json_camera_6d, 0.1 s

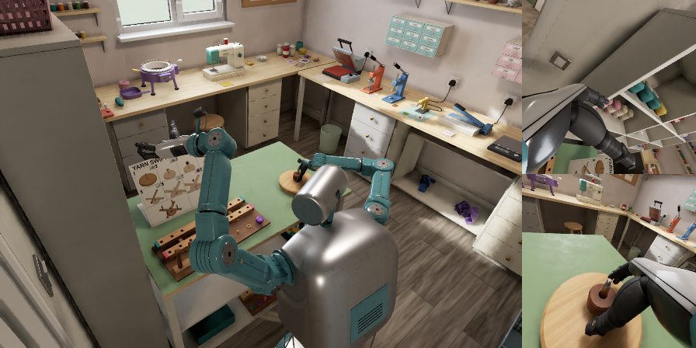R 206 2 1742, -43 66 61, 21 -58 78, 91, tips 15 -5 124, 21 101 126, 4 101 125. L -304 -113 943, -59 -45 67, 76 -60 27, 96, tips 15 12 123, 21 -106 124, 4 -106 125. Base. Camera 1120, 3 -80 -60
{"right": {"position": [0.206, 0.002, 1.742], "rotation": [-0.876, -0.469, -0.113, 0.211, -0.583, 0.785], "gripper": 0.091, "thumb": [0.015, -0.005, 0.124], "index": [0.021, 0.101, 0.126], "middle": [0.004, 0.101, 0.125]}, "left": {"position": [-0.304, -0.113, 0.943], "rotation": [-0.280, -0.667, -0.691, 0.756, -0.597, 0.270], "gripper": 0.096, "thumb": [0.015, 0.012, 0.123], "index": [0.021, -0.106, 0.124], "middle": [0.004, -0.106, 0.125]}, "base": [0.000, 0.000, 0.000]}

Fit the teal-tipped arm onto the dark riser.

{"right": {"position": [0.218, -0.010, 1.729], "rotation": [-0.877, -0.464, -0.123, 0.203, -0.591, 0.781], "gripper": 0.068, "thumb": [0.015, 0.009, 0.124], "index": [0.021, 0.090, 0.126], "middle": [0.004, 0.089, 0.125]}, "left": {"position": [-0.304, -0.112, 0.942], "rotation": [-0.280, -0.667, -0.691, 0.755, -0.597, 0.270], "gripper": 0.096, "thumb": [0.015, 0.012, 0.123], "index": [0.021, -0.106, 0.124], "middle": [0.004, -0.106, 0.125]}, "base": [0.000, 0.000, 0.000]}
